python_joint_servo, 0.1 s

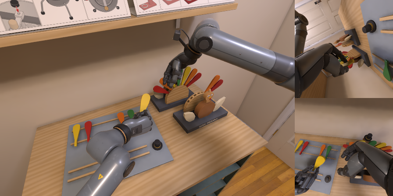R joints 62 57 -42 100 82 -80 72, 628 -119 261, -28 50 -82, 91 -13 -39, 37, tips 17 20 123, 26 74 125, 6 73 124, -13 40 67. L joints 20 46 -39 123 43 -26 -77, 586 22 167, 93 -27 -27, 29 95 5, 1, tips 17 -33 123, 24 -57 125, 6 -45 63, -14 -43 56. Torso joints 712. Camera 195 109 592, 73 -22 -64, -33 -94 -5
right.servo_j([1.086, 1.003, -0.736, 1.738, 1.424, -1.402, 1.262])
right.gripper.move(0.037)
right.move_thumb(0.017, 0.020, 0.123)
right.move_index(0.026, 0.074, 0.125)
right.move_middle(0.006, 0.073, 0.124)
right.move_ring(-0.013, 0.040, 0.067)
left.servo_j([0.353, 0.796, -0.685, 2.150, 0.756, -0.458, -1.346])
left.gripper.move(0.001)
left.move_thumb(0.017, -0.033, 0.123)
left.move_index(0.024, -0.057, 0.125)
left.move_middle(0.006, -0.045, 0.063)
left.move_ring(-0.014, -0.043, 0.056)
torso.move(0.712)

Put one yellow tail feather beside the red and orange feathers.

right.servo_j([1.138, 0.932, -0.770, 1.713, 1.413, -1.450, 1.338])
right.move_index(0.025, 0.074, 0.125)
right.move_ring(-0.013, 0.040, 0.066)
left.servo_j([0.350, 0.773, -0.720, 2.166, 0.691, -0.424, -1.397])
left.gripper.move(0.000)
left.move_thumb(0.021, -0.050, 0.118)
left.move_index(0.023, -0.042, 0.118)
left.move_ring(-0.013, -0.043, 0.056)
